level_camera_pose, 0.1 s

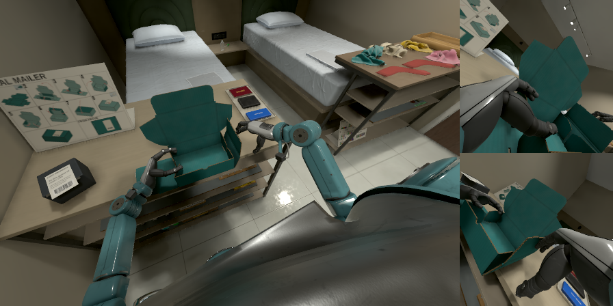R 63 452 393, -35 92 18, -69 -38 61, 86, tips 15 -4 124, 21 96 127, 4 97 125. L -205 484 331, 90 3 43, 42 13 -90, 68, tips 22 -6 125, 21 -90 126, 7 -89 125. Base. Head -27 53. Camera 562, 0 80 60, 100 0 0
R516613348465592518431462561086t500500500i500500500m500500500 L449621333590503543542513410068t500500500i500500500m500500500 B500500500 E500500

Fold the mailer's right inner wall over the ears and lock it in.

R511612348467592523423460549086i501501499 L449623332590504543542512410071t493503500i500501500m497499500
